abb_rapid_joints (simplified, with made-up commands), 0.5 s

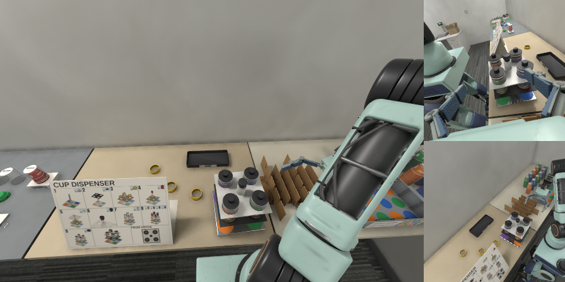R joints 44 42 -17 104 32 101 8, 279 -159 277, -6 90 -42, 100 7 1, 138. Torso joints 413. Base. Camera 2 130 774, 72 -4 -69, -6 -100 0
MoveAbsJ [43.6,41.6,-17.4,104.2,31.8,101.1,7.9], v10, fine, tool0;
g_MoveTo 138.0;
Set_torso [413.2];
Set_base [0.0,0.0,0.0];

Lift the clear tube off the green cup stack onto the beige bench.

MoveAbsJ [42.6,43.9,-16.6,106.1,32.8,96.8,6.7], v80, fine, tool0;
g_MoveTo 90.1;
